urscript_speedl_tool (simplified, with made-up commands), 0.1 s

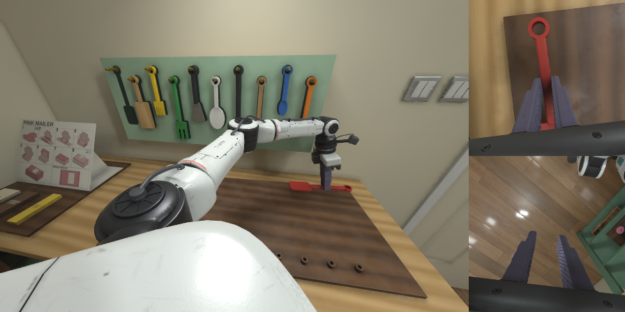R 376 306 -305, 0 100 0, -35 0 94, 34. L 375 417 504, 26 97 -2, -9 0 -100, 15. Base. Head 70 29. Camera 487, 0 48 88, 100 0 0

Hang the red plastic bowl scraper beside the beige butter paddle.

right: speedl(in_tool([0.000, 0.000, 0.000, 0.00, 0.00, 0.00]), a=5)
right: rq_move(187)
left: speedl(in_tool([-0.166, 0.018, -0.164, -0.03, -0.02, -0.27]), a=5)
left: rq_move(255)
set_base([0.000, 0.000, 0.00])
set_head([0.00, 0.00])
